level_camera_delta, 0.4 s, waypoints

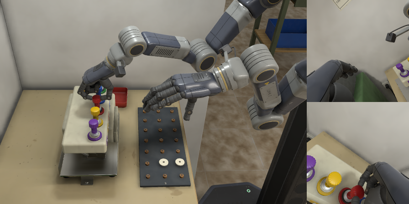R -156 671 858, 0 100 1, -100 0 1, 11, tips 18 28 106, 18 65 107, 6 43 69, -10 40 61, -20 39 54. L 55 523 641, -47 88 -7, 87 47 13, 96, tips 15 12 123, 21 -106 124, 4 -106 125, -13 -107 122, -28 -104 102. Base. Camera 1661, 2 62 79, 100 -4 0

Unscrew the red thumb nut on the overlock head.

R499500500499402500489t499504498i501495499m500500497r500500498l500500498 L500500500 B500500500
